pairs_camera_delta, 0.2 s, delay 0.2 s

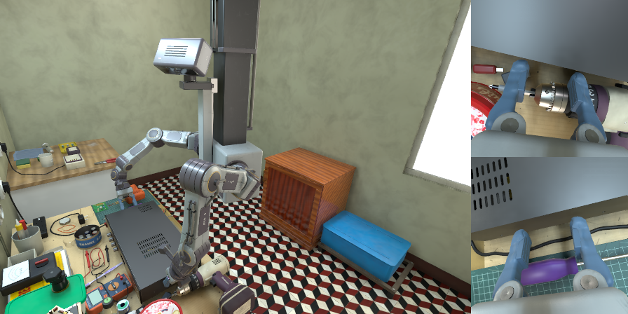R -528 248 1186, 41 88 -24, -78 20 -59, 45. L -205 411 812, -35 64 69, 79 -20 58, 45. Base. Camera 758, 4 -92 -38

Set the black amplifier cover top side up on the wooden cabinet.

R: position x=+1 y=+14 z=+3 rotation rx=+0.1 ry=+0.1 rz=+0.0 | L: position x=-2 y=+12 z=+7 rotation rx=-0.2 ry=-0.1 rz=+0.0 | base forward=+0 left=+0 turn_left=+0.0
